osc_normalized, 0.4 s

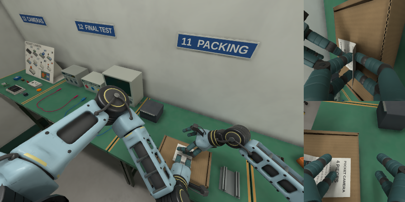R 474 -21 103, 14 66 -74, 99 -9 10, 79, tips 18 -48 131, 19 47 131, -19 48 132, -19 -42 131. L 374 -23 95, 76 -7 -64, -64 6 -77, 0, tips 19 6 130, 19 -7 130, -19 -7 130, -19 6 130. Base. Camera 132 25 635, 70 24 -67, 32 -95 0

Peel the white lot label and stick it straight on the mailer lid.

[0.000, 0.000, 0.000, 0.000, 0.000, 0.000, -0.42, 0.000, 0.000, 0.000, 0.000, 0.000, 0.000, 0.000, 0.000, 0.000, 0.000, -0.028, 0.000, 0.000, 0.000, 0.000, 0.000, 0.000, 0.000, 1.00, -0.005, 0.016, 0.003, 0.000, -0.038, 0.015, 0.000, -0.051, 0.019, 0.000, 0.032, 0.011, 0.000, 0.000, 0.000]
